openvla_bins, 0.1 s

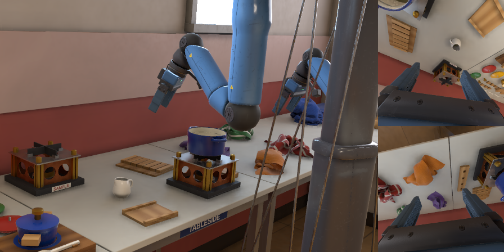R 357 -64 1883, -39 80 46, -65 12 -75, 94. L -97 -68 1625, -47 82 32, -29 20 -94, 93. Base. Camera 613, 7 -97 -23

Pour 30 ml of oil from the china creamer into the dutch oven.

done
